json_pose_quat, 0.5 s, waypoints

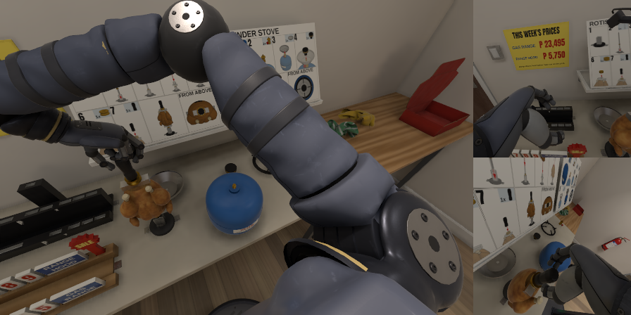R 527 -37 345, 0 0 -100, -9 -100 0, 38, tips 16 20 124, 24 73 125, 6 73 125, -10 41 61, -21 39 56. L 540 222 339, 21 -53 -82, -98 -9 -19, 53, tips 15 -13 124, 23 -81 125, 6 -81 125, -10 -41 66, -21 -39 60. Base. Head -40 45. Camera 113 -52 663, 54 -46 -71, -64 -77 0
{"right": {"position": [0.527, -0.037, 0.345], "rotation": [0.001, -0.999, 0.046, 0.001], "gripper": 0.038, "thumb": [0.016, 0.020, 0.124], "index": [0.024, 0.073, 0.125], "middle": [0.006, 0.073, 0.125], "ring": [-0.010, 0.041, 0.061], "little": [-0.021, 0.039, 0.056]}, "left": {"position": [0.540, 0.222, 0.339], "rotation": [0.121, 0.686, -0.664, 0.271], "gripper": 0.053, "thumb": [0.015, -0.013, 0.124], "index": [0.023, -0.081, 0.125], "middle": [0.006, -0.081, 0.125], "ring": [-0.010, -0.041, 0.066], "little": [-0.021, -0.039, 0.060]}, "base": [0.000, 0.000, 0.000], "head": [-0.699, 0.784]}

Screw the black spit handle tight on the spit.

{"right": {"position": [0.528, -0.035, 0.346], "rotation": [0.001, -0.876, -0.482, 0.001], "gripper": 0.037, "thumb": [0.015, 0.021, 0.124], "ring": [-0.010, 0.041, 0.064], "little": [-0.022, 0.039, 0.059]}, "left": {"position": [0.540, 0.222, 0.340], "thumb": [0.015, -0.012, 0.124], "little": [-0.021, -0.039, 0.059]}, "head": [-0.697, 0.784]}
